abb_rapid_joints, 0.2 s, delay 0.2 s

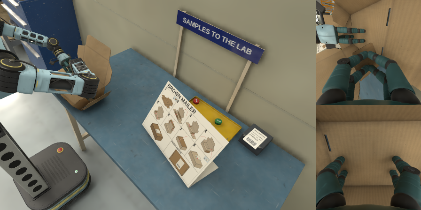R joints 60 20 -97 91 61 -75 -16, 392 -24 15, 0 0 -100, -5 100 0, 105, tips 19 -60 131, 19 61 131, -19 61 131, -19 -60 131. L joints 36 58 -70 90 128 -45 -93, 426 150 59, 6 -82 -57, -7 57 -82, 0, tips 18 4 131, 19 -7 131, -19 -3 131, -19 7 131. Torso joints 774. Base. Camera 18 -972 956, 51 45 -73, 71 -70 6
T_ROB_R: MoveAbsJ [60.5,19.6,-96.8,90.9,60.8,-74.8,-15.7], vmax, fine, tool0;
T_ROB_R: g_MoveTo 105.0;
T_ROB_R: Set_thumb [18.6,-60.3,130.8];
T_ROB_R: Set_index [18.6,60.9,131.0];
T_ROB_R: Set_middle [-18.6,60.7,131.2];
T_ROB_R: Set_ring [-18.6,-60.2,130.9];
T_ROB_L: MoveAbsJ [35.9,58.2,-69.7,89.7,127.6,-45.4,-92.7], vmax, fine, tool0;
T_ROB_L: g_MoveTo 0.0;
T_ROB_L: Set_thumb [18.5,4.0,130.7];
T_ROB_L: Set_index [18.6,-6.7,131.1];
T_ROB_L: Set_middle [-18.6,-3.2,130.5];
T_ROB_L: Set_ring [-18.6,7.4,130.9];
Set_torso [773.7];
Set_base [0.0,0.0,0.0];

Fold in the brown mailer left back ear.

T_ROB_R: MoveAbsJ [59.9,19.0,-97.2,89.3,60.7,-74.1,-16.2], vmax, fine, tool0;
T_ROB_R: g_MoveTo 90.1;
T_ROB_R: Set_thumb [18.6,-57.1,131.9];
T_ROB_R: Set_index [18.6,56.9,132.0];
T_ROB_R: Set_middle [-18.6,58.7,131.2];
T_ROB_R: Set_ring [-18.6,-57.2,131.9];
T_ROB_L: MoveAbsJ [38.2,49.9,-71.4,86.0,122.0,-44.2,-89.5], vmax, fine, tool0;
T_ROB_L: Set_thumb [18.5,2.0,129.7];
T_ROB_L: Set_index [18.6,-2.7,129.1];
T_ROB_L: Set_middle [-18.6,-0.2,128.5];
T_ROB_L: Set_ring [-18.6,4.0,128.9];
Set_torso [772.9];
Set_base [0.0,0.1,0.0];
